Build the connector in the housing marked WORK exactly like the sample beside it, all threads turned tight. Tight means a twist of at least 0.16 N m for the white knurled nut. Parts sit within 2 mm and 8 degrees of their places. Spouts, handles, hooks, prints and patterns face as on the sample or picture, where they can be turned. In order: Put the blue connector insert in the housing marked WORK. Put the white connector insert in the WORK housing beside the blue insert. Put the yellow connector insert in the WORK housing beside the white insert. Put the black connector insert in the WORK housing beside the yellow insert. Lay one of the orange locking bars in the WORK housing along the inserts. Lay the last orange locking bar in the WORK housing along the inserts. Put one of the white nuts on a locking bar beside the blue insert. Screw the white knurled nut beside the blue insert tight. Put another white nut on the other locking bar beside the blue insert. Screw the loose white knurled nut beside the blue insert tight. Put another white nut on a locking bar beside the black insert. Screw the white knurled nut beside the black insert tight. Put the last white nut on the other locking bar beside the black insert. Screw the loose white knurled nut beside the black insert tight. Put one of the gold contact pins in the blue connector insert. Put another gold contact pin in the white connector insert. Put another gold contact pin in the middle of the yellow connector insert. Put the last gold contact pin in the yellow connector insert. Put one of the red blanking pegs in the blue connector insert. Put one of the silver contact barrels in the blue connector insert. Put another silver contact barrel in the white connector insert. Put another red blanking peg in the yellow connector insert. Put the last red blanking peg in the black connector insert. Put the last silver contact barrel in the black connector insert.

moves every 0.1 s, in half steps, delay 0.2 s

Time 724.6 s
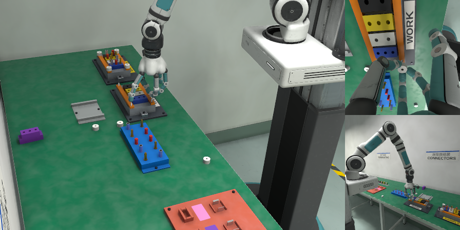C532 R488699604501600500581499442017t500484645i590471645m510514645r490514646l411471645e536547600

R502502499
hold
hold
R501498502
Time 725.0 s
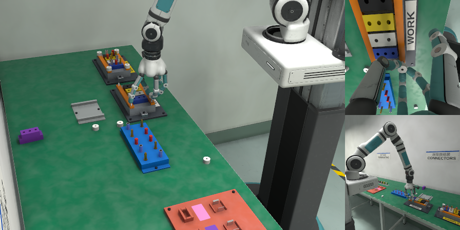C532 R487701604500600500582500442017t500484645i590471645m510514645r490514646l411471645e535548600

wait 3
R501500502
R501502502
R501508502
R503512500t500509495m494493496r507491494
R503512500
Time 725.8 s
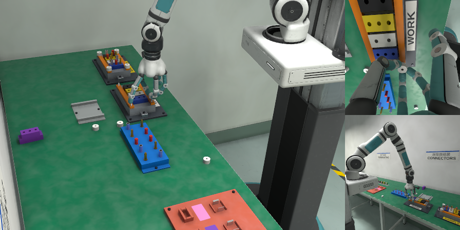C532 R487701604500600500582500442017t500484645i590471645m510514645r490514646l411471645e534548600

R502510499
hold
R501502502
hold
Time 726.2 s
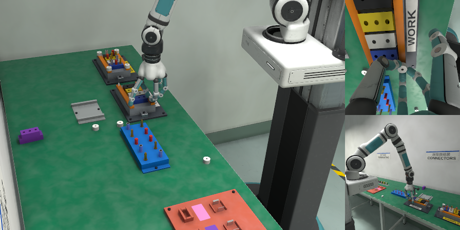C532 R487704604500600500582500442017t500484645i590471645m510514646r491514646l411471645e533550600

hold
hold
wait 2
R503498500500496500500t500505498m497496498r503495497
R503498500500494500500t500499500m500499500r500499500
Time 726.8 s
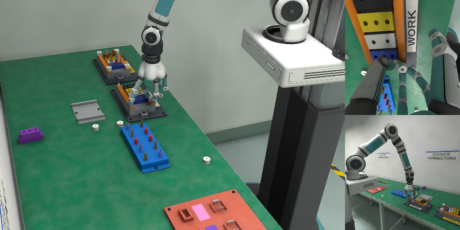C532 R487704604500600500582500442017t500484645i590471645m510514646r491514646l411471645e532550600

R503498500500492500500m500501500r500501500
R503498500500492500500m500501500r500501500
R501498502500488500500t500500499m500501499r500501499
R501498502500484500500t500499500m501501500r499501500
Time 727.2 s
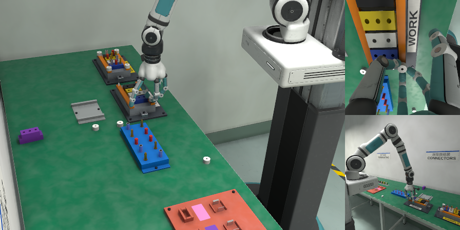C532 R487704604500600500584500446020t500482646i590471645m511514646r490514646l411471645e532550600

R503500500500472500500t500499500r499501500
R503500500500462500500m501501500
R500498500500474500500i503499499r499501500l497499499
Ri504499498r499501500l496499498
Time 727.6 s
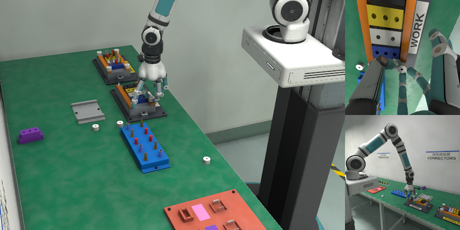C532 R487704604500600500592500462022t500481645i590471645m512515646r489516646l411471645e532550600

R503498500t500499500i507498496m500501500r499501500l493498496
Rt500498501i511496493m501501501l488496492
Rt500499502i519494486m500500501r500499501l480493486
R501498502500502500500t500503501m498497501r502497501
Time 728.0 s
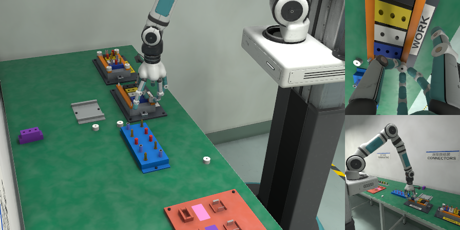C532 R487704604500600500595500469024t500480645i595469643m512516646r488517646l406470642e532550600

R501498502498506501500m497496500
R503500500498514501500t500505500m496496500r503495500l497499497
R503500500500522500500t500501499m499499499r501498499
R502500499500542500500t500505497i499500501m497497497r503496497l501500501
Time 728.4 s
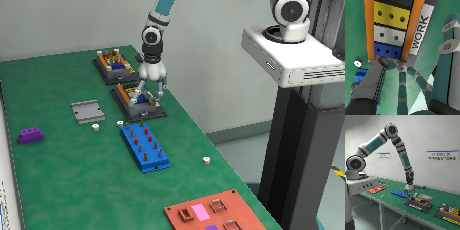C532 R487704604500600500594500465020t500482647i611464630m511514647r489515647l388463629e533550600

R502500499500566500500t500509495i495502505m495494496r505493495l505502505
R501498502500586500500t500511494i494502505m494493495r505492495l506502505
R501498502500596500500i494502505l506502506
R501498502500602500500i494502505l506502505
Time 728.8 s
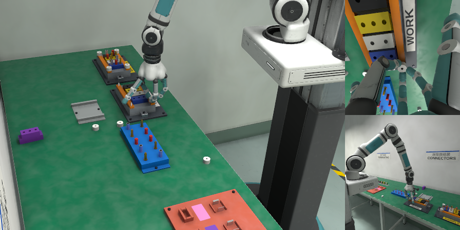C532 R487704604500600500573500432018t500483646i610464632m510513646r491514646l390464631e533550600

R501498502500604500500i494502505r505491495l506502505
R501498502500604500500i494502504l506502505
R501498502500604500500
R501498502500604500500
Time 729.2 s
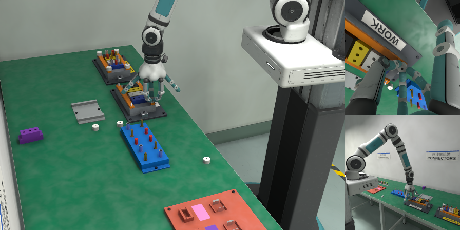C532 R487704604500600500504500400017t500484646i603466638m510513646r491514646l397466638e532550600

R503498500500604500500i495502503r504491495
R503498500500602500500i493502504
R501498502500602500500
R502498503500604500500i495502503
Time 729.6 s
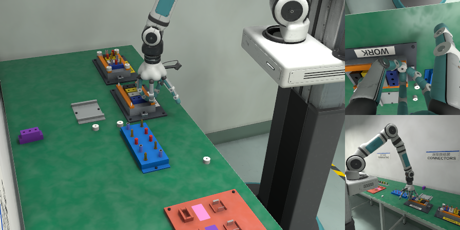C532 R487704604500600500432500427017t500484646i597468641m510513646r491514646l400467640e532550600

R504498502500604500500
R503498500500604500500
R503498500500604500500
R504498502500604500500
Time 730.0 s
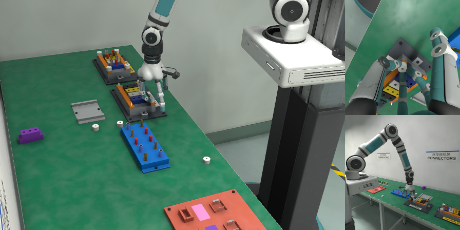C532 R487704604500600500400500496017t500484646i592470644m510513646r491514646l400467640e532550600

R504498502498604501500
R504498502498604501500
R503496500500604500500
R503496500500602500500i499500500m494493495r503490495
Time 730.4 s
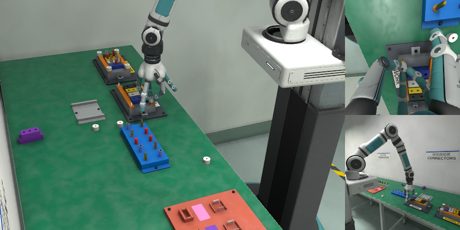C532 R487704604500600500427500569017t500484646i591471645m511513646r491514646l400467640e532550600

R503498500500602500500
R503498500500604500500
R503498500500604500500i499500500
R503496500500604500500
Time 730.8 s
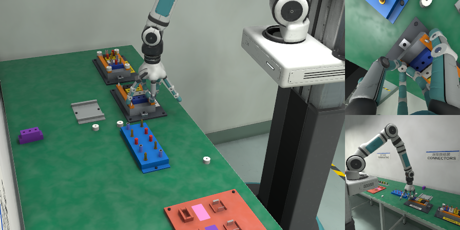C532 R487704604500600500497500600017t500484646i590471645m511513646r491514646l400467640e532550600

R503496500500604500500
R503498500500604500500
R503498500500604500500
R503496500500592500500
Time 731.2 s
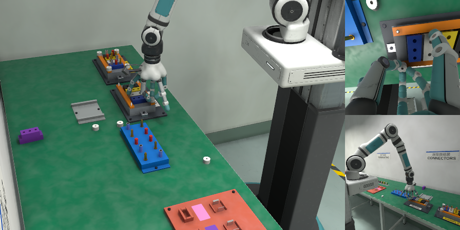C532 R487704604500600500569500572017t500483646i589471645m510513646r491514646l400467640e532550600

R503496500500574500500
R503496500500548500500
R503498500500520500500
hold
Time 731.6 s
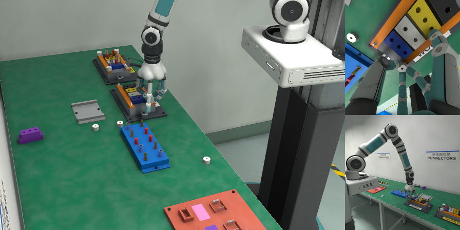C532 R487704604500600500598500517017t500483646i589471645m510513646r490513646l400467640e532550600

hold
R503496500500496500500t500507497m496496498r502494497
R503494500500494500500t500502499m499499499r501498499
R503496500500492500500t500499500m501500500r500501500
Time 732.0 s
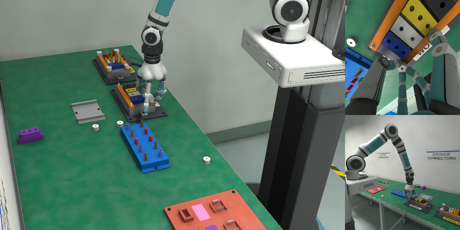C532 R487704604500600500599500513017t500483646i589471645m510513646r490513646l400467640e532550600

R502496499500492500500m501501500r500501500
R500496500500488500500r499501500
R501498502500482500500t500500499
R501498502500460500500t500498499m501502499r498502499
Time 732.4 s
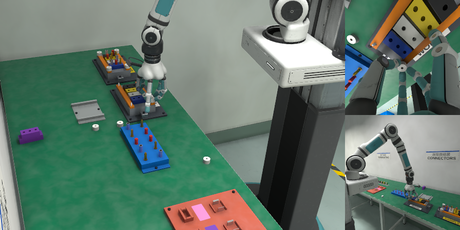C532 R487704604500600500598500519020t500481647i589471645m511514646r490514647l400467640e533550600

R503498500498436501500r499502500
R502498499498416501500t500498500m501502500
R501498502500404500500i511497494m501502501r499502501l494498496
R501500502500398500500i513496492r499502500
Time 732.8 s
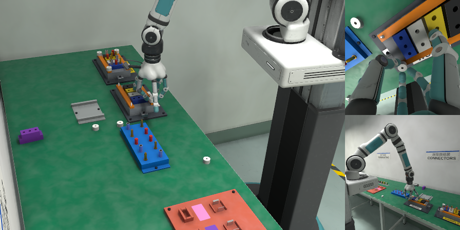C532 R488704604500600500584500554024t500479646i589471645m512515645r488516646l400467640e533550600

R503500500500396500500i513496492m501502501l490497492
R503498500500396500500i512496492
R500498500498396501500i509497494l493498494
R501498502498396501500i508497494l496499496
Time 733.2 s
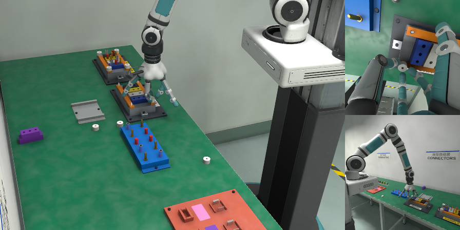C532 R488704604500600500522500598027t500478646i602467638m513517646r487518646l394465635e533550600

R501498502500398500500i505498495l497499497
R501498502500398500500l497499497
R502498499500396500500
R503498500500396500500i504499496
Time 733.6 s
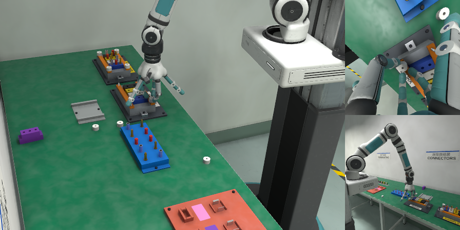C532 R487704604500600500447500584028t500478646i611464631m513518646r487518646l391465632e533550600

R501498502500398500500i504499496l497499497
R501500502500398500500l497499497
R503500500500396500500
R503498500500396500500
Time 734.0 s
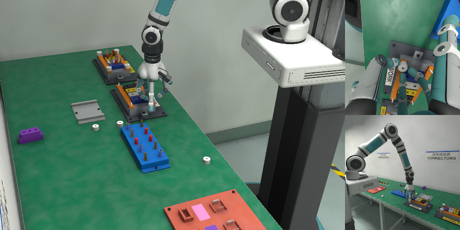C532 R487704604500600500402500522028t500478646i610464632m513518646r487518646l389464631e533550600

R500498500500396500500
R500498500500398500500
R503498500500398500500
R503498500500396500500
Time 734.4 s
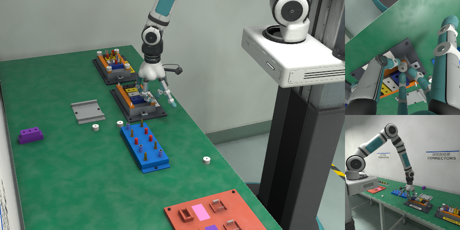C532 R487704604500600500416500446028t500478646i609465633m513518646r487518646l389464630e533550600

R501498502500396500500
R501498502500396500500
R503500500500398500500
R503500500500398500500
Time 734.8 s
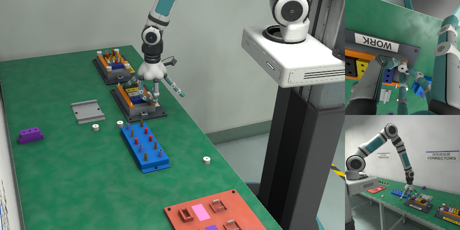C532 R487704604500600500479500402028t500478646i609465633m513518646r487518646l388464630e533550600

R501498502500396500500
R501498502498396501500
R501498502498398501500
R503498500500408500500
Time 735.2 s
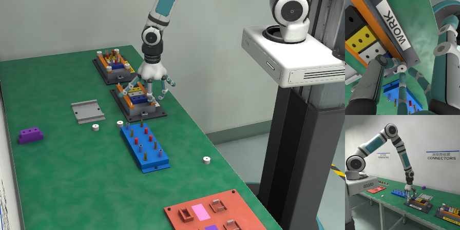C532 R487704604500600500555500416028t500478646i609465633m513518646r487518646l388464630e533550600

R502500499500424500500
R500500500500452500500
R501500502500480500500
Rt500499501
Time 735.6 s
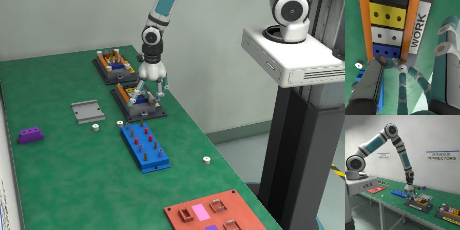C532 R487704604500600500594500465028t500479646i609465633m513518646r487518646l388464630e533550600

hold
Rl499499499
R503500500500504500500t500502500m498497500r502497500
R503500500500506500500t500504500m497496500r502496500
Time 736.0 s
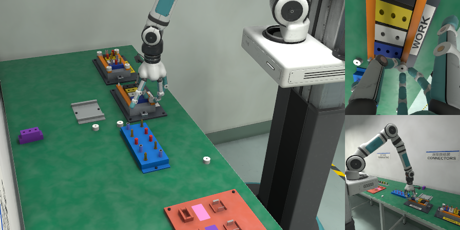C532 R487704604500600500595500470028t500479646i609465633m513518646r487518646l388464630e532550600

R503500500500510500500t500504500r502496500l499500499
R500500500500518500500t500504500m497496500r503496500
R502500499500534500500t500499500m497496500r503496500
R503498500500556500500t500501499m499499499r501499499
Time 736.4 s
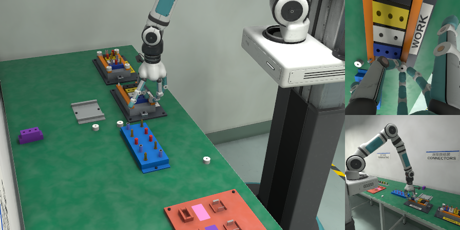C532 R487704604500600500593500464020t500482647i609465633m511514647r489515647l388463630e533550600

R501498502500578500500t500505497i502499498m497497497r502496497l500500499
R501500502500594500500t500511495i499500501m495495495r503494495l503501502
R501498502500602500500t500511494i496501503m494493495r504492495l506502505
R501498502500604500500t500510495i494502504l506502504
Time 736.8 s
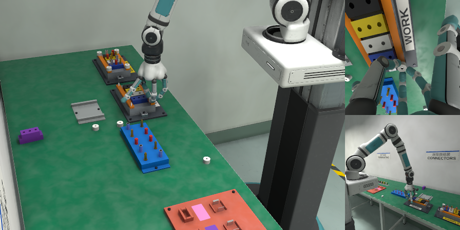C532 R487704604500600500565500424018t500482646i609465633m510513646r490514646l390464632e533550600

R501498502500602500500i494502505l504501503
R501498502500602500500i494502504l502501501
R501498502500604500500i494502504
R503498500500604500500i497501502l499500499
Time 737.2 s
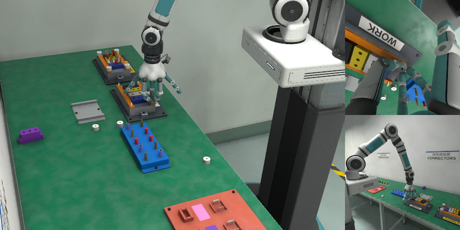C532 R487704604500600500493500400017t500484645i603466637m510513646r490514646l401468640e532550600

R503498500500604500500
R501498502500604500500
R501498502500604500500
R503498500500604500500
